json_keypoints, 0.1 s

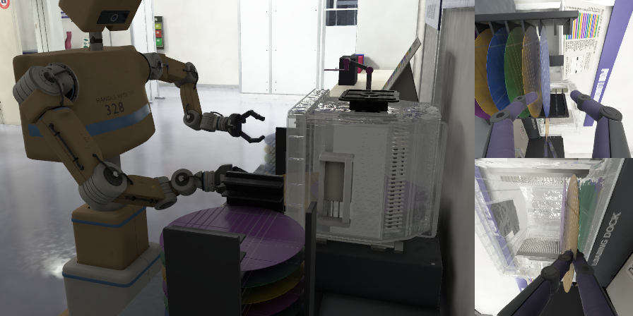R 559 -43 1017, 97 26 5, 5 2 -100, 0, tips 0 25 142, 0 36 158. L 406 431 1044, 98 -21 0, 0 1 100, 54, tips 0 35 146, 0 -35 147. Base. Camera 885 -1255 1455, -31 91 -29, 95 32 -2
{"right": {"points": [442.9, -73.8, 1010.6, 558.3, -43.3, 1026.7, 559.2, -43.0, 1006.7], "thumb": [0.0, 24.7, 142.1], "index": [0.0, 35.9, 157.7]}, "left": {"points": [288.6, 455.9, 1044.4, 405.9, 430.9, 1081.2, 405.9, 430.5, 1007.6], "thumb": [0.0, 35.3, 146.2], "index": [0.0, -34.8, 146.8]}, "base": [0.0, 0.0, 0.000]}

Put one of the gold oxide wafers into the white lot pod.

{"right": {"points": [443.1, -73.4, 1009.5, 558.3, -42.9, 1026.7, 559.5, -42.6, 1006.7], "thumb": [0.0, 61.2, 101.4], "index": [0.0, -26.4, 138.8]}, "left": {"points": [288.5, 455.3, 1044.5, 405.9, 430.3, 1081.2, 405.8, 429.9, 1007.9], "thumb": [0.0, 35.2, 146.1], "index": [0.0, -34.7, 147.0]}, "base": [0.0, -0.1, 0.000]}
